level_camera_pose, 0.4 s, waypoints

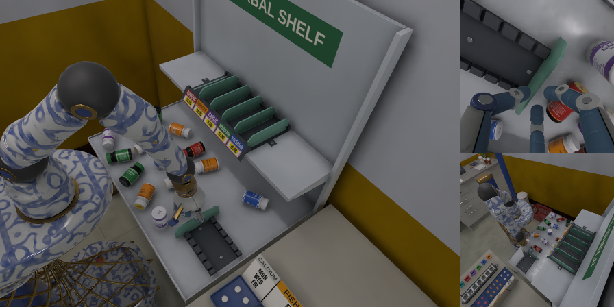R -67 898 523, 10 99 8, -60 0 80, 20, tips 0 -18 146, 16 9 146, -16 9 146. Base. Camera 1728, 4 76 65, 100 -5 0
R483725381510599508440500580020t500500500i500500500m500500500 B500500500

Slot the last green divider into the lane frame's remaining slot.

R483726380510599507441500580020i500499500m501500500
